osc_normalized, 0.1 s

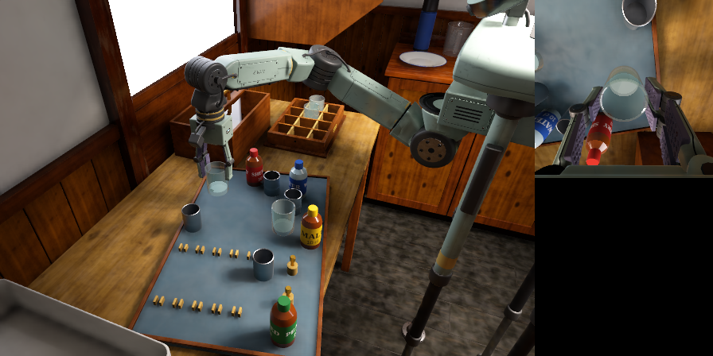R 656 380 119, 0 0 -100, 98 21 0, 54. Base. Camera 120 952 665, 45 -67 -59, -83 -55 -1

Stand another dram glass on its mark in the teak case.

[-0.002, -0.104, 0.096, 0.000, 0.000, 0.000, 0.16, 0.000, 0.000, 0.000]
